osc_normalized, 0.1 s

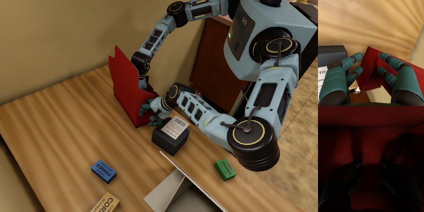R 475 -55 798, 4 2 -100, 56 -83 0, 38, tips 19 -27 131, 19 27 131, -19 28 131, -19 -26 131. L 407 158 898, 44 -27 -85, 73 -44 52, 37, tips 19 27 131, 19 -27 131, -19 -27 131, -19 24 130. Base. Camera 422 749 1541, -6 -71 -70, -99 -3 11

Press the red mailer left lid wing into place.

[0.002, -0.002, -0.001, 0.000, 0.000, 0.000, 0.31, 0.000, 0.000, 0.000, 0.000, 0.000, 0.000, 0.000, 0.000, 0.000, 0.000, -0.006, 0.005, 0.018, -0.044, 0.000, 0.006, -0.002, 0.034, 0.33, 0.000, 0.000, 0.000, 0.000, 0.000, 0.000, 0.000, 0.000, 0.000, 0.000, 0.000, 0.000, 0.000, 0.000, 0.000]
